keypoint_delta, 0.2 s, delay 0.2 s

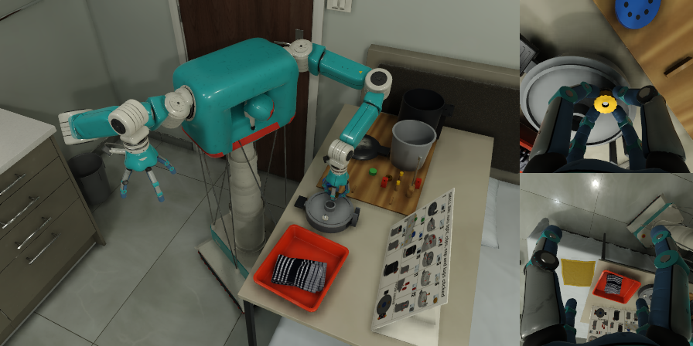R -326 789 788, 0 100 0, 81 0 59, 126, tips 0 -73 123, 72 0 123, 0 72 123, -72 0 123. L 247 1176 1089, 0 100 0, 38 0 92, 27, tips 0 20 123, 20 0 123, 0 -20 124, -19 0 123. Base. Camera 1239, -2 70 72, 100 3 0

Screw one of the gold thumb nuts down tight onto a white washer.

R500500500i500500500r500500500 L500500500503501506498501495t500503500i503500500m500497499r498500500 B500500500
